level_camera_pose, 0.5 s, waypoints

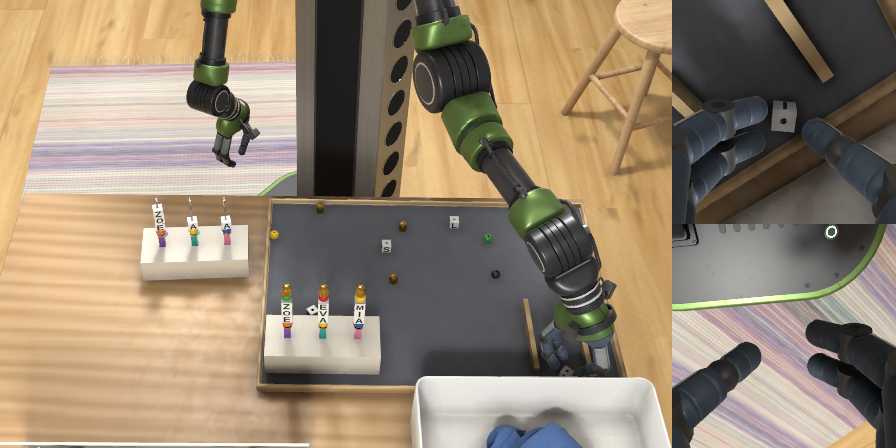R -207 1596 1721, -1 100 0, -62 0 -78, 27, tips 0 -23 145, 12 22 147, -12 22 147. L 391 1239 871, 0 100 0, 73 0 -68, 21, tips 0 20 145, 12 -18 146, -12 -19 146. Base. Camera 2102, 2 73 68, 100 -2 0
R448899680499600500438500422027t500500500i500500500m500500500 L598810468500600500573500432021t500500500i500500500m500500500 B500500500

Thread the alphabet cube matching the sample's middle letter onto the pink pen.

L598814468501600500573499432020t500498501i500502500m500502500
